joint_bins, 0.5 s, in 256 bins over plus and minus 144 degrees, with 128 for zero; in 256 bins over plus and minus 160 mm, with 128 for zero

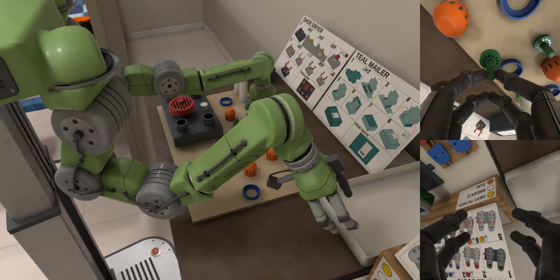R joints 39 -23 86 76 131 133 41, 448 -493 313, 44 -36 -82, 62 78 0, 60, tips 18 -38 147, 18 38 147, -18 38 147, -18 -38 147. L joints -15 34 37 25 11 -101 2, 704 112 110, 28 27 -92, -70 71 0, 8, tips 19 13 146, 18 -11 146, -18 -7 146, -18 4 146. Torso joints 675. Base. Camera 64 -731 839, 33 69 -65, 88 -47 -6

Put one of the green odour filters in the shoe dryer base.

128 128 128 128 128 128 128 122 128 128 128 128 128 128 128 128 128 128 128 128 132 103 154 140 139 105 145 0 128 128 128 128 128 128 128 128 128 128 128 128 128 128 128 128
